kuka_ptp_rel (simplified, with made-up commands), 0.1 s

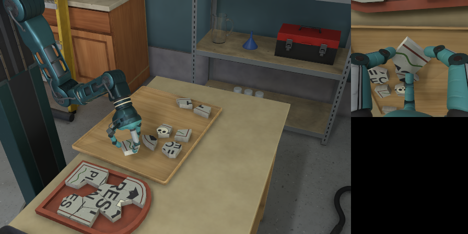R joints 2 12 111 -18 -88 -156, 485 -49 92, 0 1 -100, -85 53 0, 59, tips 0 -37 152, 34 19 152, -33 19 152. Torso joints 718. Base. Camera 1062 -829 899, -36 72 -59, 90 44 -2

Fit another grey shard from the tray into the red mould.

PTP_REL {A1 4.07, A2 0.14, A3 -0.25, A4 -0.86, A5 -0.35, A6 1.04}
GRIP(44.1)
